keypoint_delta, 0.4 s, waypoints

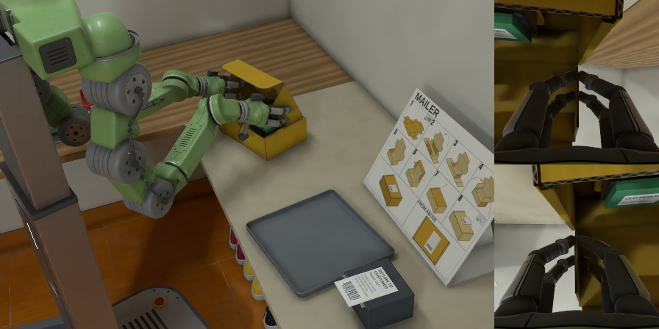R 5 1007 1620, 73 42 53, -58 -3 82, 0, tips 18 -7 146, 18 6 146, -18 7 146, -18 -6 147. L -128 1006 1790, 68 42 60, -67 2 74, 0, tips 19 7 146, 18 -6 146, -18 -7 146, -18 7 146. Base. Camera 1134, -6 59 81, 99 10 0

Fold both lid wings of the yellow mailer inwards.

R494521493505476510504477509t500518490i500476487m500477487r500526485 L492521496511476502510477501t500491496i500513494m500513494r500485493 B500500500
